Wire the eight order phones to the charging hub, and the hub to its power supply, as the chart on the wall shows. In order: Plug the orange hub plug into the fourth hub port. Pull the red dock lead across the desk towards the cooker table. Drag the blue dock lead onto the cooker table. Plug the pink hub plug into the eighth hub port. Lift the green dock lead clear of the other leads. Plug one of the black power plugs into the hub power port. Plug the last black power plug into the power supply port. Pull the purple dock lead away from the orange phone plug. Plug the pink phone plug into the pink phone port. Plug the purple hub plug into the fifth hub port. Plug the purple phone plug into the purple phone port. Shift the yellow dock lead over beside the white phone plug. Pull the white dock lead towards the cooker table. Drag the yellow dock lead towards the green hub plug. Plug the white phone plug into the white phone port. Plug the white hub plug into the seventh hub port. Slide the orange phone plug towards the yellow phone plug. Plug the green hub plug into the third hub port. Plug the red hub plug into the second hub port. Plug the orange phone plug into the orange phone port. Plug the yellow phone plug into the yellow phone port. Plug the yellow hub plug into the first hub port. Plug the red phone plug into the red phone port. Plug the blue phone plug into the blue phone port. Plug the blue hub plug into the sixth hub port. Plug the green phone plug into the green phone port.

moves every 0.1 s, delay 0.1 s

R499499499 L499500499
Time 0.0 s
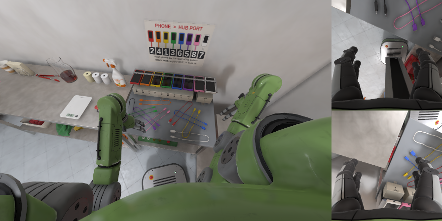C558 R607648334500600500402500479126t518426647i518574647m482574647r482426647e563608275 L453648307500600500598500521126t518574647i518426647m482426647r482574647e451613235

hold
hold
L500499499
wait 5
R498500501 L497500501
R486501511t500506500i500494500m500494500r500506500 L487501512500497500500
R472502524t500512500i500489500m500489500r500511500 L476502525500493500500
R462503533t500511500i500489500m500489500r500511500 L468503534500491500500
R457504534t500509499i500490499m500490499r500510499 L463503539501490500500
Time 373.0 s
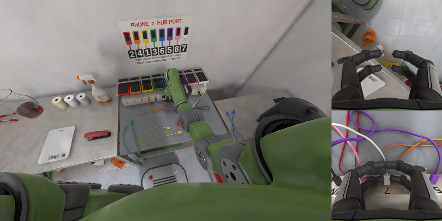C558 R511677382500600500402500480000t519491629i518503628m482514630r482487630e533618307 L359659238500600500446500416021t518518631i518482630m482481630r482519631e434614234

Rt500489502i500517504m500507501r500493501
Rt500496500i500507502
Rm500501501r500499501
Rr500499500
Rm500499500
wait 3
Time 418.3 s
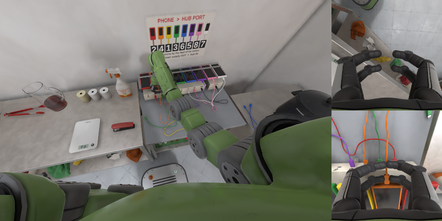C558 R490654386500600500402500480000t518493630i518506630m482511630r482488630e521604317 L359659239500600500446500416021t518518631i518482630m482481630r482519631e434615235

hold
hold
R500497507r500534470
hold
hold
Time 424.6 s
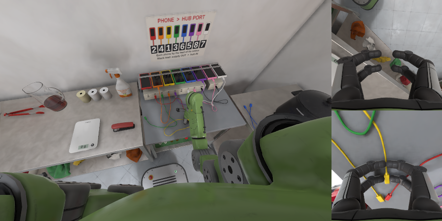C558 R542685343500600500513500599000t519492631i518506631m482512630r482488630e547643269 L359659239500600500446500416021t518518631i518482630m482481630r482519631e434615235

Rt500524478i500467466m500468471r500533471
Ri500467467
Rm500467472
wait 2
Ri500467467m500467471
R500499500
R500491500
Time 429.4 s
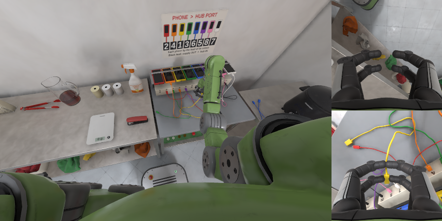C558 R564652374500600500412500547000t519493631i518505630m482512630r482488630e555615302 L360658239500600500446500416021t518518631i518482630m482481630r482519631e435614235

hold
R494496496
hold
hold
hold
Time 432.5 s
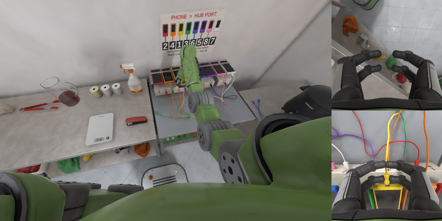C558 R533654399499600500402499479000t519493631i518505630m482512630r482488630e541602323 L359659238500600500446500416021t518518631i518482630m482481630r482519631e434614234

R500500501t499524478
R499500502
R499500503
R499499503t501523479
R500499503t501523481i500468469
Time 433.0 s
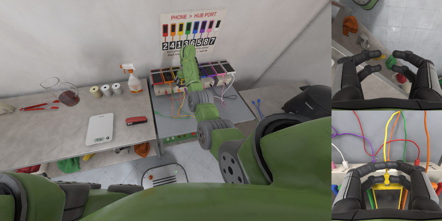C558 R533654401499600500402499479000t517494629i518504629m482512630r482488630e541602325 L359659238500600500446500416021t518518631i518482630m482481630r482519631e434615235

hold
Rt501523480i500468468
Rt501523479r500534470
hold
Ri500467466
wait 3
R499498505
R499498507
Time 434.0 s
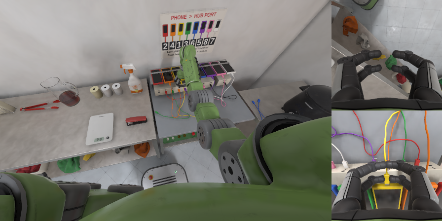C558 R532654401499600500402499479000t517494631i518504630m482512630r482488630e541601325 L359659239500600500446500416021t518518631i518482630m482481630r482519631e434615235

R499497509
R499498508m500466470
R499497507
hold
hold
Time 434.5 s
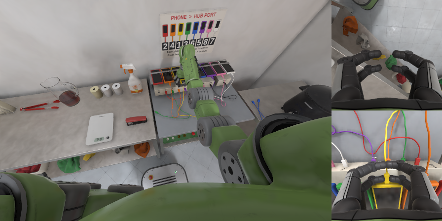C558 R532654403499600500402499479000t517494631i518504630m482512630r482488630e540599328 L359659239500600500446500416021t518518631i518482630m482481630r482519631e434615236

hold
R499497507
R499497508
hold
hold
Rt501523478
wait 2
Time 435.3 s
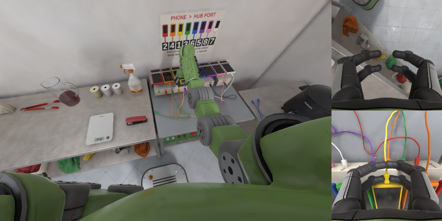C558 R532654404499600500402499480000t518494631i518504630m482512630r482488630e540599329 L359659239500600500446500416021t518518631i518482630m482481630r482519631e434615236

R499497507
R500497503
R501497499t501523478i500467467m500467470
R501498498t501516485i500475478m500474479r500527479
Rt500501495i500495493m500490493r500510493
Rt500490500i500511500m500504500r500496500
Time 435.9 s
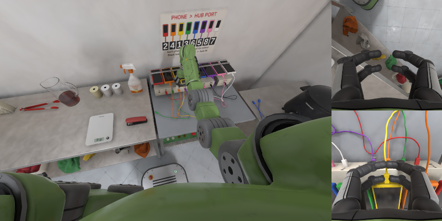C558 R532654401499600500402499479000t518494631i518504630m482511630r482488630e541601325 L359659238500600500446500416021t518518631i518482630m482481630r482519631e434614234

Rt500489500i500514500m500507500r500494500
Rt500489502i500514502m500508501r500494501
Rt500496501i500507501m500505501
Ri500501500m500501500r500499500
Rt500501500i500499500
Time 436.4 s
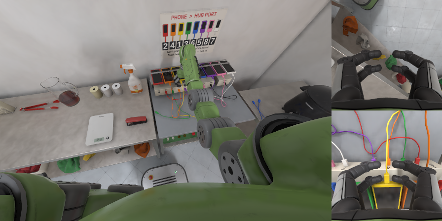C558 R532654402499600500402500479021t518482631i518518631m482519631r482482631e541600325 L359659238500600500446500416021t518518631i518482630m482481630r482519631e434614234

R501499499m500499500
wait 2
R500499499
R501497498
R501493495
R503487487
R505484479500501500500
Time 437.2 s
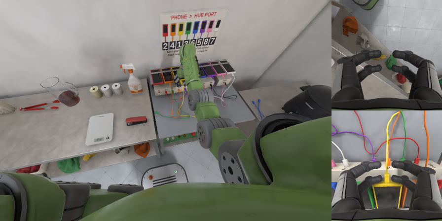C558 R533652401500600500402500479020t518482631i518518631m482518631r482482630e541600325 L359659238500600500446500416021t518518631i518482630m482481630r482519631e434614234

R512491468500504500500
R518502460499509500500t500498499i500502500m500502500r500498500
R524511461499521500500
R528515467499532500500t500499500r500499500
R530517471498536500500e512516475 Le500501500
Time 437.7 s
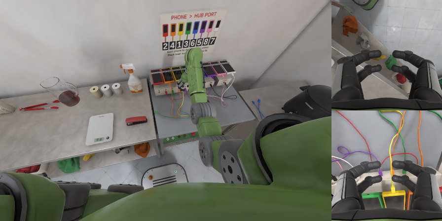C558 R539650385499600501400500495022t518481630i518519631m482519631r482481631e545611311 L359659238500600500446500416021t518518631i518482630m482481630r482519631e434614234

R531518472498536500500
R531518472499536500500
R531518471499536500500
R531517471499535500500
R530517472499535500500
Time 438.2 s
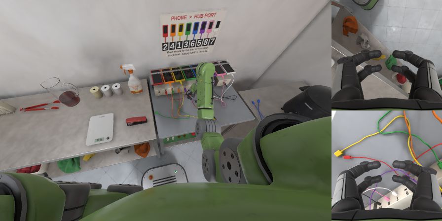C558 R555661370499600501419499558023t518481631i518520631m482520631r482481631e551623297 L359660238500600500446500416021t518518631i518482630m482481630r482519631e434616234

R530518472499535499500
R530517472499535499500
R530517472500535500500
R530517472500534500500
R528516474499532500500
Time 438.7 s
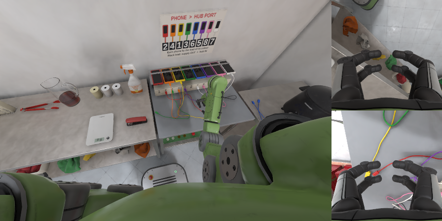C558 R571670355500600501471499596023t518481631i518520631m482520631r482481631e555633284 L359660239500600500446500416021t518518631i518482630m482481630r482519631e434616235

R524514478499528500500
R514509486500517499500
hold
hold
hold
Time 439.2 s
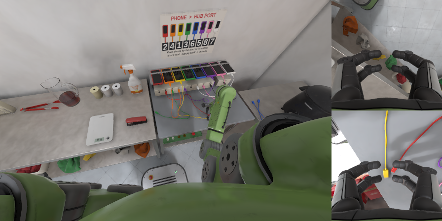C558 R581676346500600501511499599023t518481631i518520631m482520631r482481631e556638278 L359660239500600500446500416021t518518631i518482630m482481630r482519631e434616235

R501499499
R501500501500500502500
R503506509501500508500
R505512517501500513500
R505515518501500513500
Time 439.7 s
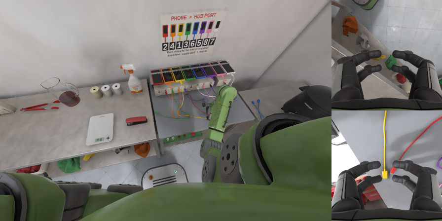C558 R581677348495600501511500599023t518481631i518520631m482520631r482481631e558637280 L359660239500600500446500416021t518518631i518482630m482481630r482519631e434616235

R504514514502500510500
R502512508502500505500
R501508503
R501505503
R502504506
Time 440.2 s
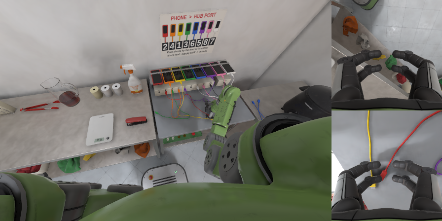C558 R582684355481598502511500599023t518481631i518520631m482520631r482481629e562637285 L359660238500600500446500416021t518518631i518482630m482481630r482519631e434616234

R504504510r500499502
R505504513r500498503
R506504516
R506502517r500498504
R504496512r500498503
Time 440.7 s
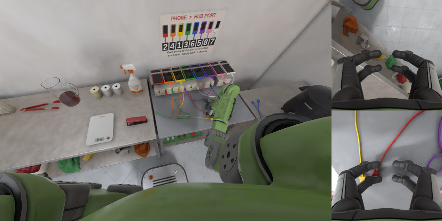C558 R585685361481598502511500599023t518481631i518520631m482520631r482481630e565635291 L359660239500600500446500416021t518518631i518482630m482481630r482519631e434616235

R502490505
R498488491501500497500r500501499
R495489479500500494500
R493492471499500492500
R492495467499500491500
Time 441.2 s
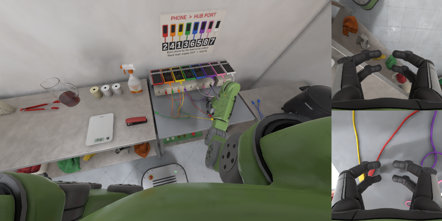C558 R585681360485599502511499599023t518481631i518520631m482520631r482480632e564635290 L359660238500600500446500416021t518518631i518482630m482481630r482519631e434616234

R492497467498500491500r500500499
R493498470498500492500
R496499482499500495500
R499500493
hold
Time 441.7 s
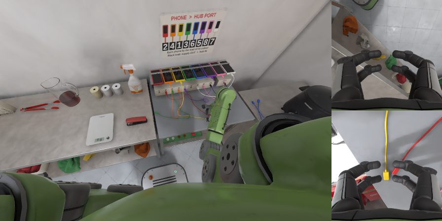C558 R582679346500600501511499599023t518481631i518520631m482520631r482480630e557639277 L359660239500600500446500416021t518518631i518482630m482481630r482519631e434616235

R501500500499500500500
hold
hold
hold
hold
R499500499
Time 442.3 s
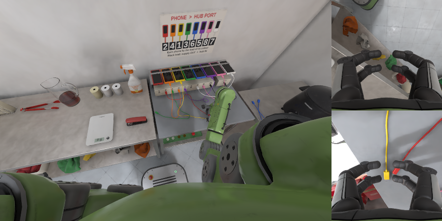C558 R582679346500600500511500599023t518481631i518520631m482520631r482480630e556639277 L359660239500600500446500416021t518518631i518482630m482481630r482519631e434616235

R499500498
hold
hold
hold
R490506501500501500500t500502499i500497499m500497499r500502499
R481513502500503500500t500507496i500489495m500489495r500510495
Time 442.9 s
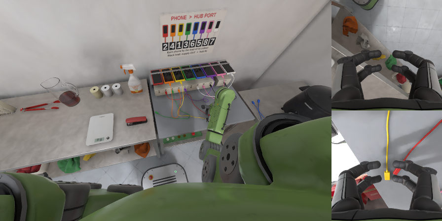C558 R581679345500600500511500599023t518481631i518520631m482520631r482480630e556639276 L359660239500600500446500416021t518518631i518482630m482481630r482519631e434616235

R484515502t500502499i500496499m500496499r500504499
R491514500t500507497i500490495m500490495r500510495
R497509499t500501502i500499503m500499503r500500503
R500504499501501500500t500502502i500498503m500498503r500502503
Rt500502503i500499504m500499504r500501504
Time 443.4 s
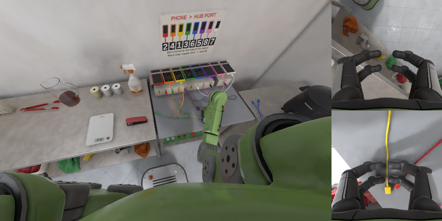C558 R575686346500600500513500599006t518488628i518510627m482510627r482489627e554641275 L359660239500600500446500416021t518518631i518482630m482481630r482519631e434616235

Rt500504501i500496501m500496501r500504501
Rt500504500i500495500m500495500r500505500
Rt500505500i500495500m500495500r500505500
Rt500504500i500495500m500495500r500505500
Rt500504500i500495500m500495500r500505500
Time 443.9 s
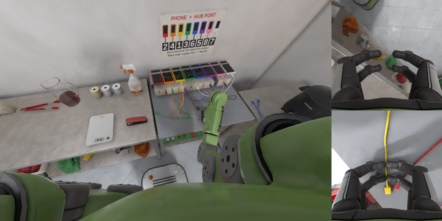C558 R575686346500600500514500599000t518492631i518506631m482507631r482492631e554642274 L359660239500600500446500416021t518518631i518482630m482481630r482519631e434616235

Rt500505499i500494499m500496499r500503499
Rt500507494i500488492m500488492r500512492
R501501499t500517486i500475479m500475479r500525479
R501498500t500524477i500467465m500466465r500534466
R505492500500498500500t500525477i500466464m500465464r500535465
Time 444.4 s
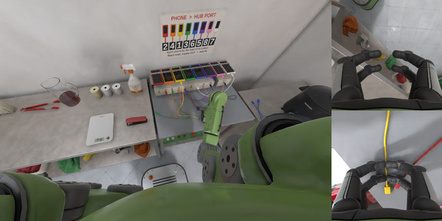C558 R575686346500600500514500599000t518493631i518505631m482506631r482493631e554642274 L359660239500600500446500416021t518518631i518482630m482481630r482519631e434616235

R511488501500496500500
R523491502500493500500i500466465m500466465
R533497503500491500500
R538499504500489500500
R537501503500489500500
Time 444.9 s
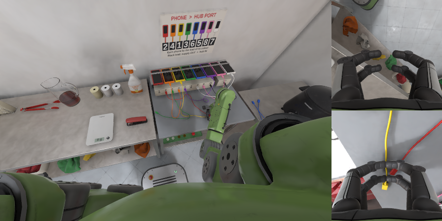C558 R586683348500600500503500600000t518494631i518505631m482505631r482493631e557640278 L359660239500600500446500416021t518518631i518482630m482481630r482519631e434616235

R529504502500492500500
R519508501500495500500i500467466m500466466r500534466
R509507500t500517484i500475477m500475477r500526477
R502504500501499499500t500501495i500496492m500495492r500506492
Rt500489499i500513499m500512499r500489499
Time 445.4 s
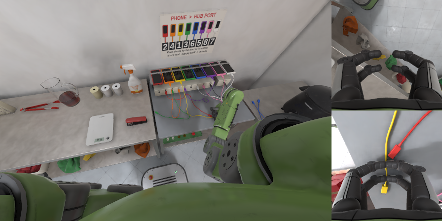C558 R597686349499600500492500600000t518493632i518505631m482506631r482493631e563638282 L359660239500600500446500416021t518518631i518482630m482481630r482519631e434616235

Rt500487500i500516500m500514500r500487500
R500499499t500487501i500516502m500516501r500485501
Rt500495500i500507501m500507501r500493501
Rr500499500
R501498499t500501500i500499500m500499500
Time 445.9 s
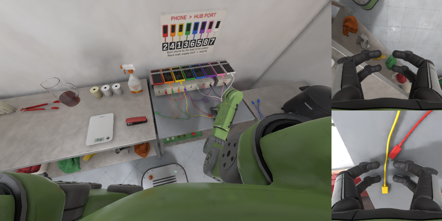C558 R597686349500600500491500600026t518479630i518521630m482521630r482479630e562638282 L359660239500600500446500416021t518518631i518482630m482481630r482519631e434616235

R502494499m500499500
R505489499
R513486500
R518486501
R513491500
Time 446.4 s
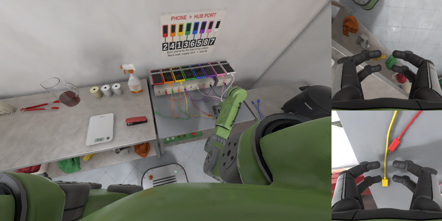C558 R601681350500600501491499600024t518480630i518520630m482520630r482481630e564637283 L359660239500600500446500416021t518518631i518482630m482481630r482519631e434616235

hold
hold
R500499499
R500501499
R503510497500501500500
R506518496500503500500
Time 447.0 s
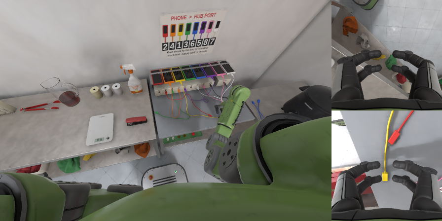C558 R603680350500600500491500600024t518480630i518520630m482520630r482481630e566636285 L359660239500600500446500416021t518518631i518482630m482481630r482519631e434616235

R508516496
R508509498t500502500i500498500m500497500r500502500
R505503499t500504500i500495500m500495500r500504500
Rr500504500
Rt500504500i500495500m500495500r500504500
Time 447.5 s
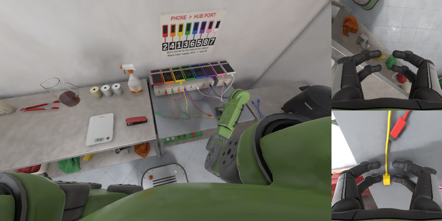C558 R606686349500600500494500600020t518482630i518518630m482517630r482482630e566637284 L359660239500600500446500416021t518518631i518482630m482481630r482519631e434616235

Ri500496500m500495500r500504500
Rt500503500i500496500m500500501r500502500
Rt500503500i500495500m500501500r500499500
Rt500504500
Ri500495500
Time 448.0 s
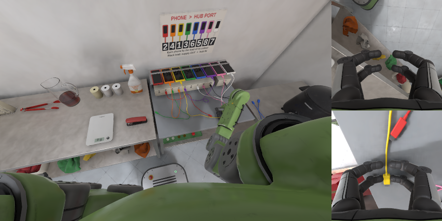C558 R606686349500600500494500600008t518487630i518511630m482515631r482485630e566637284 L359660239500600500446500416021t518518631i518482630m482481630r482519631e434616235

Rt500504500i500495500
hold
Rt500503500i500495500
Rt500503500i500495500
Rt500504500i500495500
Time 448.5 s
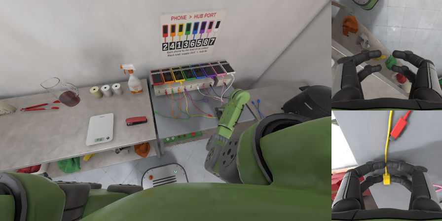C558 R606686349500600500494500600000t518491631i518506631m482515630r482484630e566637284 L359660239500600500446500416021t518518631i518482630m482481630r482519631e434616235

Rt500504497i500492495m500492497r500507497
Rt500514489i500479483m500478487r500522487
Rt501522480i500469469m500469474r500532475
Rt501524478i500467465m500467471r500533471
Rt500523479i500467466r500533472
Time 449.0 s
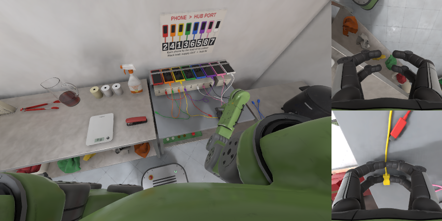C558 R606686349500600500494500600000t518492631i518505630m482513630r482486629e566637284 L359660239500600500446500416021t518518631i518482630m482481630r482519631e434616235

R500500499t499523480i500468468
Rt499523481i500468469
hold
Rt499523480i500468468
Rt499523479i500467467r500534472
R500499499
R500491499
R498481500t501523480
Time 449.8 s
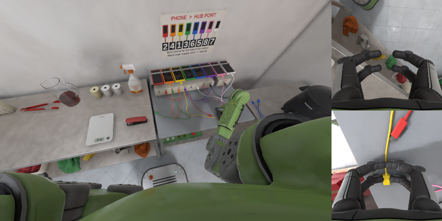C558 R606686348500600500494500600000t518493630i518504630m482513630r482486630e566637284 L359660239500600500446500416021t518518631i518482630m482481630r482519631e434616235

R491471500500498500500r500534471
R482467500500495500500
R468469502500489500500t500523479
R456475504499484500500
R450480505499481500500
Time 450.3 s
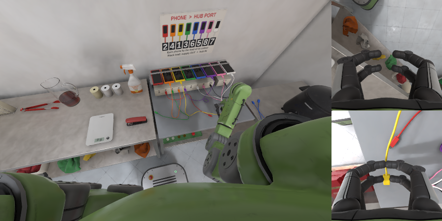C558 R598672349500600501486499599000t519493631i518504630m482513630r482486630e564634284 L359660239500600500446500416021t518518631i518482630m482481630r482519631e434616235

R448482505499480501500i500467466
R447485506499480501500t500524478m500466471
R447488506500479501500
R446491506500479501500m500466470
R446492506500479501500
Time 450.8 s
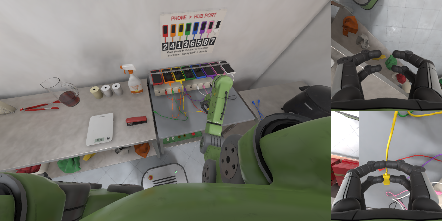C558 R571664352501600500451500587000t519493631i518504631m482513630r482486630e555629282 L359660239500600500446500416021t518518631i518482630m482481630r482519631e434616235

R446493504500479501500r500535470
R447495502500479501500
R446497500500479501500
R446498500500479501500i500466465
R446499500500479501500
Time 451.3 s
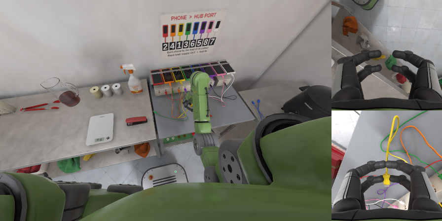C558 R541661355501600500421500562000t519493631i518504631m482513630r482486630e546626283 L359660239500600500446500416021t518518631i518482630m482481630r482519631e434616235

R447499503500479501500
R448497508500478501500
R449495514500477501500
R452493520500477501500
R455490526500477501500
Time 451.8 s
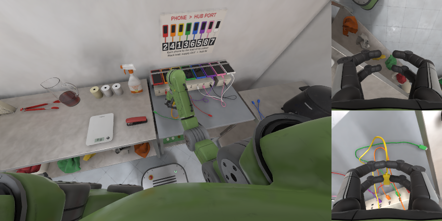C558 R512660358501600499403501525000t519493631i518504631m482513630r482486630e536624290 L359660239500600500446500416021t518518631i518482630m482481630r482519631e434616235

R464483533501479501500
R473478539501482501500
R483480544501484501500
R490487543501485501500
R496509530502490502500
